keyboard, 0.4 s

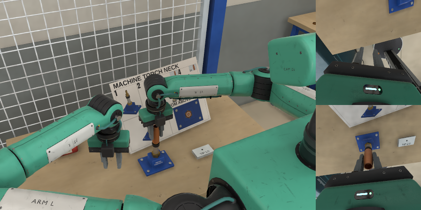R -5 776 814, 0 100 0, 91 0 42, 26. L -135 709 616, 0 100 1, 100 0 -1, 30. Base. Camera 938, 0 62 79, 100 0 0

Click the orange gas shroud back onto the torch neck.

R> f10 x25
